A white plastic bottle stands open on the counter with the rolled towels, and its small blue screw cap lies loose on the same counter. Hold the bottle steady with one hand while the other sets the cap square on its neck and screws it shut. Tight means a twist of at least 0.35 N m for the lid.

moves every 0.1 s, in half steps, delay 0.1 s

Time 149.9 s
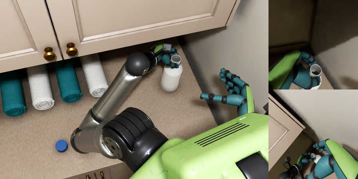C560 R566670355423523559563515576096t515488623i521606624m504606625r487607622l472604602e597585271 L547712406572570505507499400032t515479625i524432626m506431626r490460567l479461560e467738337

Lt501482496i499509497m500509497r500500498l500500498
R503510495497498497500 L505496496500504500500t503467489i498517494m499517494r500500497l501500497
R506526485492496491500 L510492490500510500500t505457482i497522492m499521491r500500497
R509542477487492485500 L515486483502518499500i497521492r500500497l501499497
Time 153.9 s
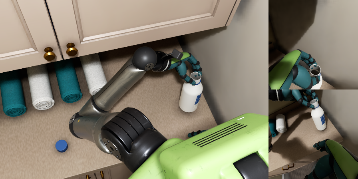C560 R554714323423563489524544586096t515488623i521606624m504606625r487607622l472604602e608597286 L562706383563569465453498412027t516476624i524434626m506433625r490457556l478458551e466733349

Re483496501
hold
hold
hold
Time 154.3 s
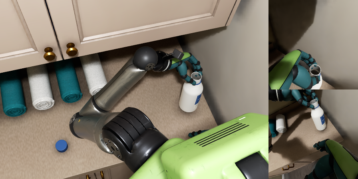C560 R555714323423563489524545586096t515488623i521606624m504606625r487607622l472604602e605596287 L562706383563569465453498412027t516476624i524434626m506433625r490457556l478458551e466733349

hold
R483484501505500496500e480486488 L493496488499508498500
R468468503511500494500e460472476 L483494475497516497500
R464456506517498489500e445462465 L472492466495522497500
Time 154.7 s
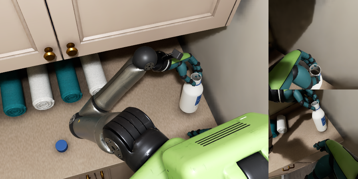C560 R553712323424565491525542587096t515488623i521606624m504606625r487607622l472604602e604595286 L562706381562569462450498414027t516476624i524434626m506433625r490457556l478458551e466733348

R473454512521498488500e443462459 L471494462493524495500
R497464515524500485500e455472464 L474496462493526495500
R524478519525502487500e474484477 L476496461493528495500
R549494522521504488500e503498497 L481494464493528495500t505459482
